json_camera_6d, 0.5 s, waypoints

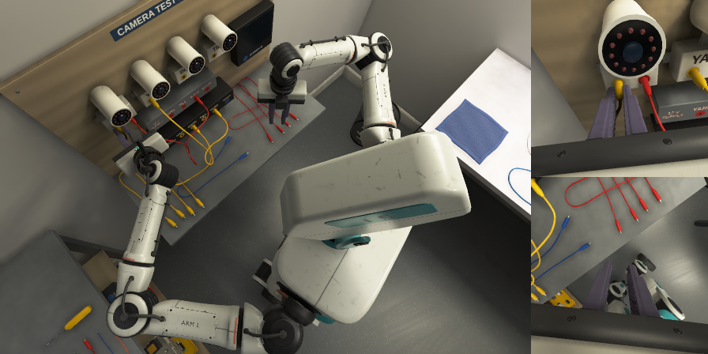R 37 -182 915, -4 34 94, 100 2 3, 26. L -415 -133 834, -66 -49 57, 72 -64 27, 12. Base. Camera 1038, 4 -34 -94
{"right": {"position": [0.037, -0.182, 0.915], "rotation": [0.010, -0.940, 0.341, 0.999, 0.023, 0.033], "gripper": 0.026}, "left": {"position": [-0.415, -0.133, 0.834], "rotation": [-0.230, -0.589, -0.775, 0.718, -0.640, 0.273], "gripper": 0.012}, "base": [0.000, 0.000, 0.000]}

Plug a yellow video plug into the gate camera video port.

{"right": {"position": [0.036, -0.183, 0.917], "rotation": [0.011, -0.937, 0.349, 0.999, 0.023, 0.033], "gripper": 0.026}, "left": {"position": [-0.419, -0.135, 0.835], "rotation": [-0.223, -0.582, -0.782, 0.716, -0.642, 0.274], "gripper": 0.000}, "base": [0.000, 0.000, 0.000]}
